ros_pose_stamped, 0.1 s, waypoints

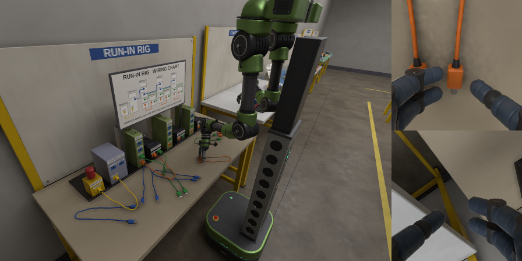R 346 -448 244, 41 8 -91, 41 87 26, 23, tips 0 -21 146, 12 20 147, -12 19 146. L 291 198 42, 9 8 -99, -66 75 0, 27, tips 0 22 145, 12 -22 147, -12 -22 147. Base. Camera -258 1066 843, 50 -71 -50, -80 -60 5
right_pose: {position: {x: 0.3462, y: -0.4476, z: 0.2438}, orientation: {x: 0.234, y: 0.948, z: 0.090, w: 0.196}}
right_gripper: {position: 0.0228}
right_thumb: {thumb_x: 0.0000, thumb_y: -0.0206, thumb_z: 0.1457}
right_index: {index_x: 0.0115, index_y: 0.0198, index_z: 0.1470}
right_middle: {middle_x: -0.0115, middle_y: 0.0189, middle_z: 0.1465}
left_pose: {position: {x: 0.2913, y: 0.1976, z: 0.0424}, orientation: {x: -0.354, y: 0.933, z: 0.023, w: 0.056}}
left_gripper: {position: 0.0270}
left_thumb: {thumb_x: 0.0000, thumb_y: 0.0225, thumb_z: 0.1455}
left_index: {index_x: 0.0115, index_y: -0.0215, index_z: 0.1467}
left_middle: {middle_x: -0.0115, middle_y: -0.0216, middle_z: 0.1466}
base: {forward: 0.0000, left: 0.0000, turn_left: 0.000}

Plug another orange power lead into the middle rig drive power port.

right_pose: {position: {x: 0.3461, y: -0.4483, z: 0.2435}, orientation: {x: 0.234, y: 0.948, z: 0.090, w: 0.196}}
right_gripper: {position: 0.0227}
right_thumb: {thumb_x: 0.0000, thumb_y: -0.0213, thumb_z: 0.1460}
right_index: {index_x: 0.0115, index_y: 0.0197, index_z: 0.1471}
right_middle: {middle_x: -0.0115, middle_y: 0.0195, middle_z: 0.1463}
left_pose: {position: {x: 0.2927, y: 0.1970, z: 0.0224}, orientation: {x: -0.360, y: 0.931, z: 0.023, w: 0.056}}
left_gripper: {position: 0.0253}
left_thumb: {thumb_x: 0.0000, thumb_y: 0.0205, thumb_z: 0.1455}
left_index: {index_x: 0.0115, index_y: -0.0196, index_z: 0.1467}
left_middle: {middle_x: -0.0115, middle_y: -0.0197, middle_z: 0.1466}
base: {forward: 0.0000, left: -0.0004, turn_left: 0.000}
